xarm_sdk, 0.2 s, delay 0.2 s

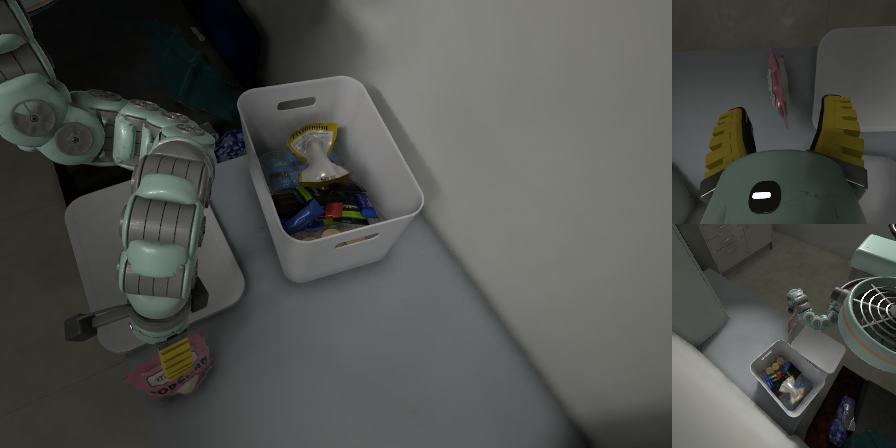R 527 43 676, 3 -20 -98, -99 -12 0, 68. Camera 748 103 1285, -39 35 -85, 48 87 14
arm.set_servo_cartesian([526.6, 43.1, 676.3, -180.0, -11.8, -83.0])
arm.set_gripper_position(663)

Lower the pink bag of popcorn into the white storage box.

arm.set_servo_cartesian([532.9, 36.7, 650.3, -179.8, -12.3, -82.5])
arm.set_gripper_position(650)
